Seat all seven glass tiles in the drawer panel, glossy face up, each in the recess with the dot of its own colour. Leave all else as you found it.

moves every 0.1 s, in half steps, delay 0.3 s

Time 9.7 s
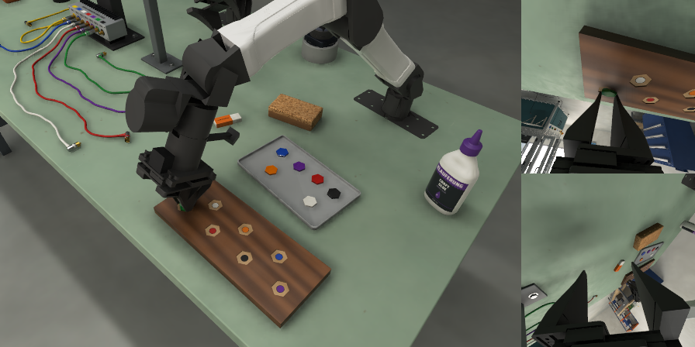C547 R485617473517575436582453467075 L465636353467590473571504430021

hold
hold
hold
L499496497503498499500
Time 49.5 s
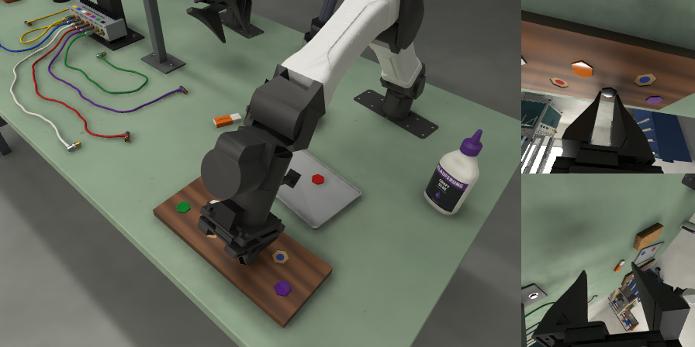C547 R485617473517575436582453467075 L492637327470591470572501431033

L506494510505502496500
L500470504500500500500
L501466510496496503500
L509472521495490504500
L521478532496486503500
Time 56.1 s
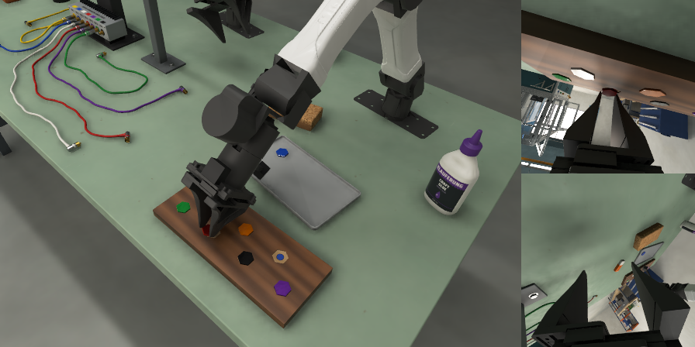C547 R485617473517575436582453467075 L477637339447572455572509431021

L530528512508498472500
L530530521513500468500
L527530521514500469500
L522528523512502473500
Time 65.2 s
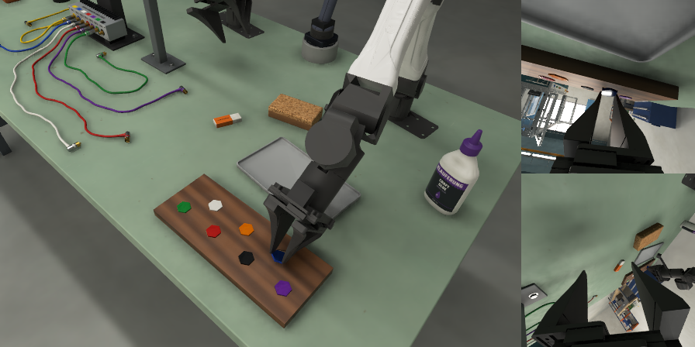C547 R485617473517575436582453467075 L505637327445567450573508432021

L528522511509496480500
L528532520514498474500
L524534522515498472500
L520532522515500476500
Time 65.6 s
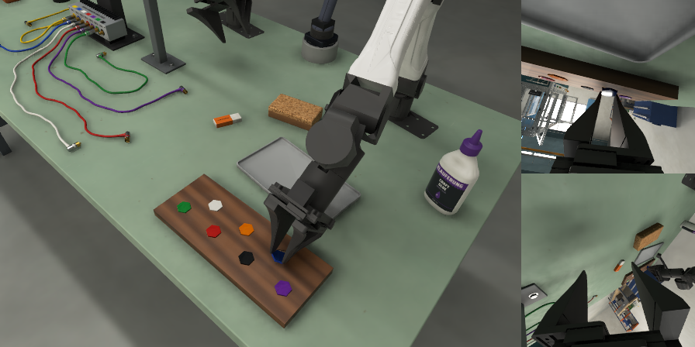C547 R485617473517575436582453467075 L505637327446567449573507432021

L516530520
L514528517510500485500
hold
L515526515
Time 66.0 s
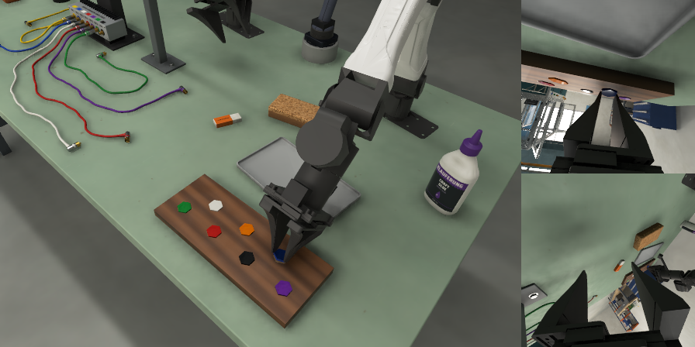C547 R485617473517575436582453467075 L506637328451573452573503431021

hold
hold
hold
hold
hold
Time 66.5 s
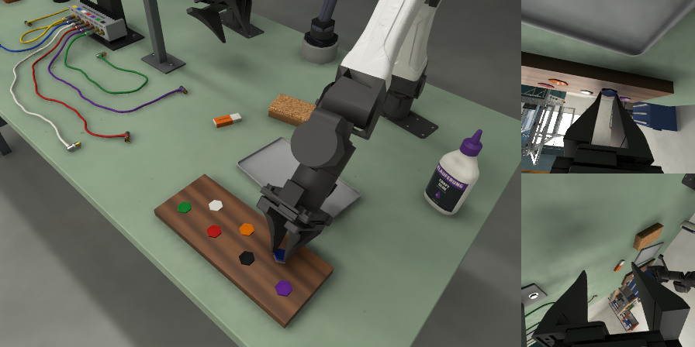C547 R485617473517575436582453467075 L506637328453574452572501431021

L506508506503498499500
L501492498498498508500
L493486496496498516500
L491484495494498520500
L492482494495498518500
L494484494494500515500
hold
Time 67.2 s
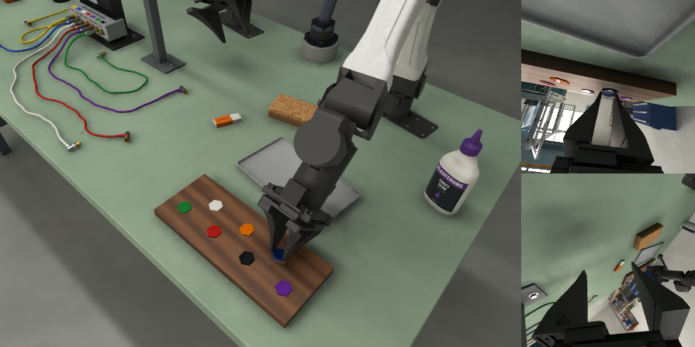C547 R485617473517575436582453467075 L505637328450571451573505432021

hold
hold
hold
hold
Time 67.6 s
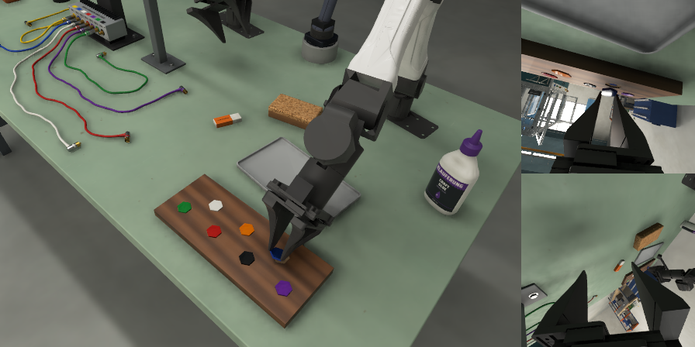C547 R485617473517575436582453467075 L504635327445566449573508432021

L498500499505500496500
L497504501507502490500
L498506499510502485500
L498508499510502485500
L504514502509500491500
L510520503
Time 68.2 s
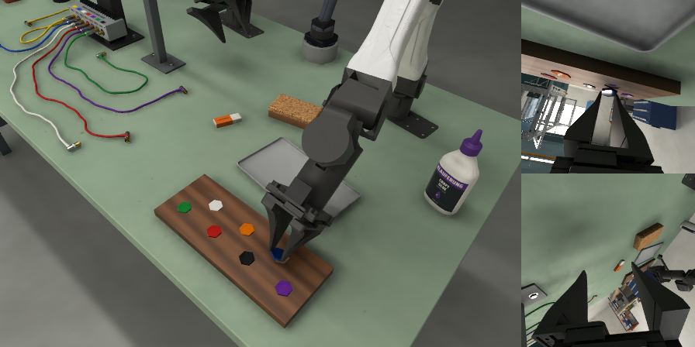C547 R485617473517575436582453467075 L504635327447570452572508432021

L509522505506500497500
L511524506507500495500
L517526502506498494500
L522526498504496493500
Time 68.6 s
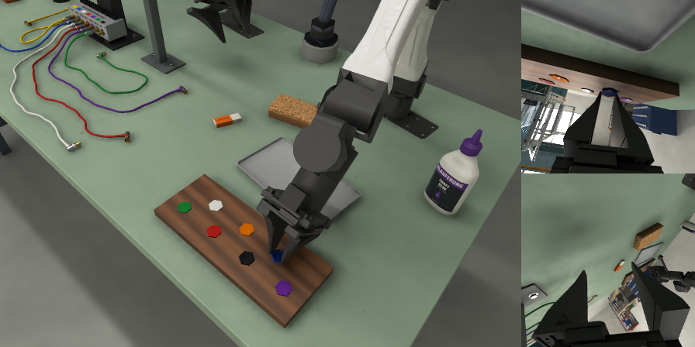C547 R485617473517575436582453467075 L505637327450574455573507432021

L526524498504496488500
L526522503504496484500
L527526510509498480500
L526530519513498475500
L523530524515500476500
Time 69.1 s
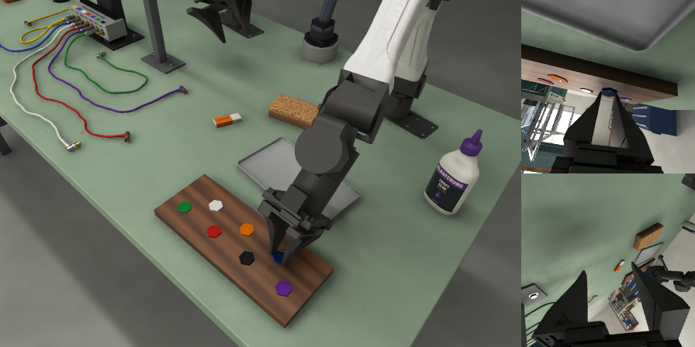C547 R485617473517575436582453467075 L506637327451574454573507432021

L521528525515500476500
L517526523
L515524519509500487500
L513524518
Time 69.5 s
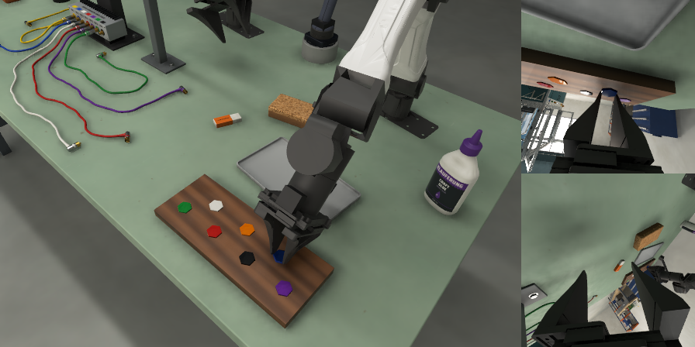C547 R485617473517575436582453467075 L506637327456578456573503432021

hold
hold
L513524518509500491512
hold
hold
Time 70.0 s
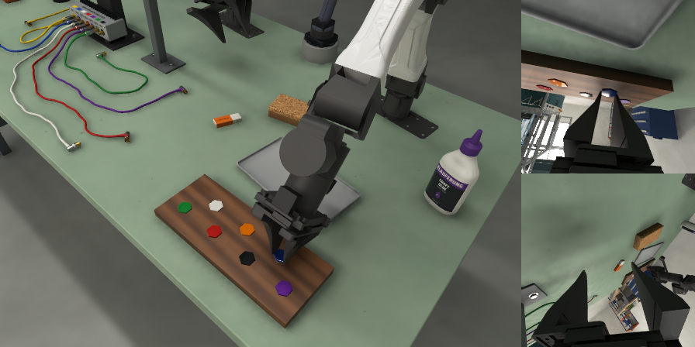C547 R485617473517575436582453467075 L506637328458580457573501432021

hold
L507508513506500494500
L499482506501502498500
L493462505502502496500
L491450513509500491500
L485438528517500484500
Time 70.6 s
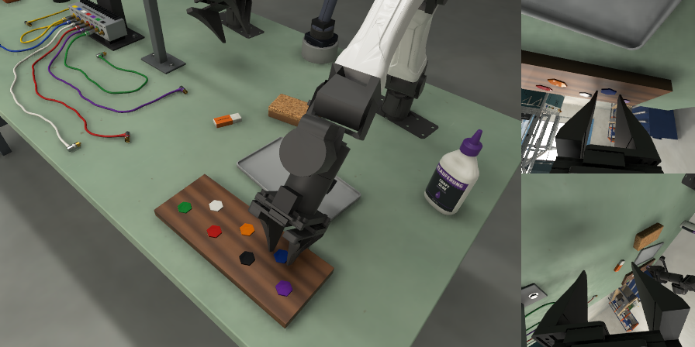C547 R485617473517575436582453467075 L506637328459581457573501432033

L481432544523500478500
L481436553527500476500
L486448556527500476500
L492464548519500481500
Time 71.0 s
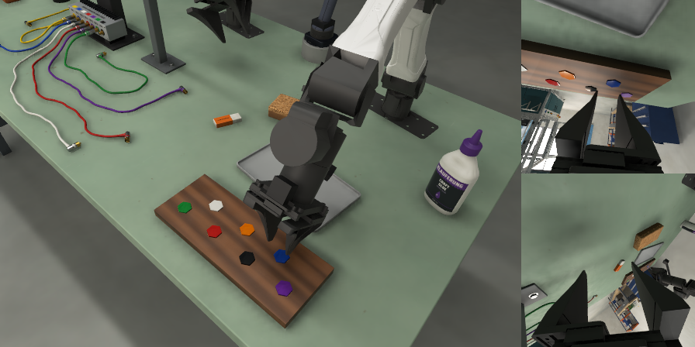C547 R485617473517575436582453467075 L505631331463585462573501431033

L494478536512500486500
L495486522
L494492511
L495498504
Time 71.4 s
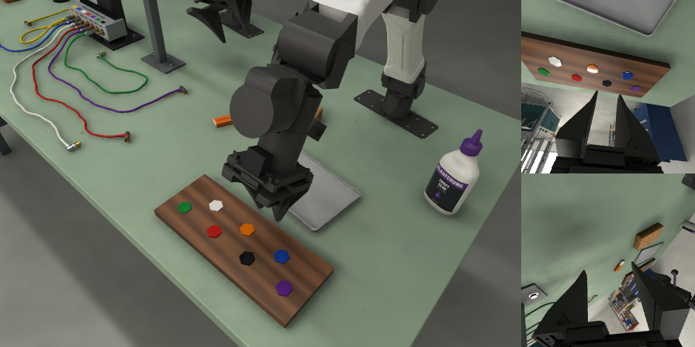C547 R485617473517575436582453467075 L502621339474593475573502432033

hold
hold
hold
hold
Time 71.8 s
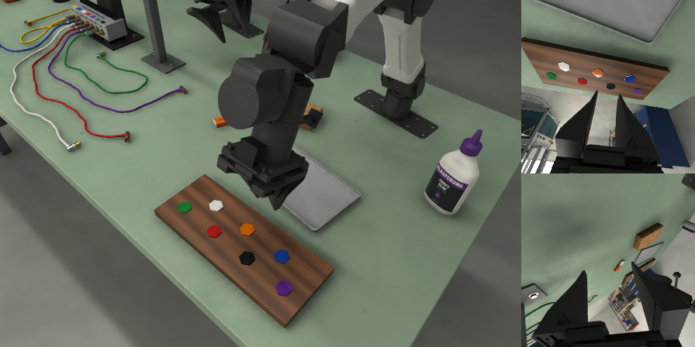C547 R485617473517575436582453467075 L502619342477595478573501432033

hold
hold
hold
hold
